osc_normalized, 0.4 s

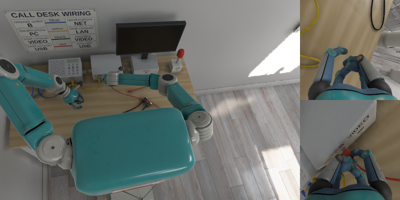R 535 33 39, 51 7 -86, -86 7 -50, 0, tips 0 13 105, 11 0 122, 0 -16 78, -12 0 123. L 368 205 89, -17 -47 -86, -29 -81 50, 0, tips 0 -13 105, 17 0 123, 0 15 78, -17 0 123. Base. Camera -165 91 1196, 40 -22 -89, -21 -97 15

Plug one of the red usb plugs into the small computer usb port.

[0.003, 0.004, 0.000, -0.103, 0.001, -0.007, 1.00, 0.000, 0.000, 0.000, 0.000, 0.000, 0.000, 0.000, 0.000, 0.000, 0.000, 0.000, 0.000, 0.000, 0.000, 0.000, 0.000, 0.000, 0.000, 1.00, 0.000, 0.000, 0.000, 0.000, 0.000, 0.000, 0.000, 0.000, 0.000, 0.000, 0.000, 0.000, 0.000, 0.000, 0.000]
